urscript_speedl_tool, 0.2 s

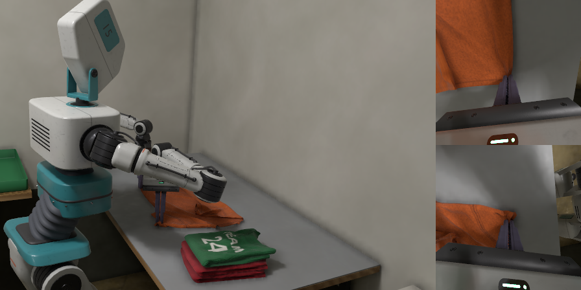R -159 710 1498, 0 100 1, -100 0 -10, 3. L -277 711 1827, 0 100 0, -85 0 -52, 3. Base. Camera 725, 2 27 96, 100 -8 0

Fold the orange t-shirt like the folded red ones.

speedl(in_tool([-0.009, -0.014, -0.063, 0.01, 0.00, -0.13]), a=5) # right
rq_move(251) # right
speedl(in_tool([-0.002, -0.004, -0.026, 0.00, 0.00, 0.00]), a=5) # left
rq_move(255) # left
set_base([0.000, 0.000, 0.00])
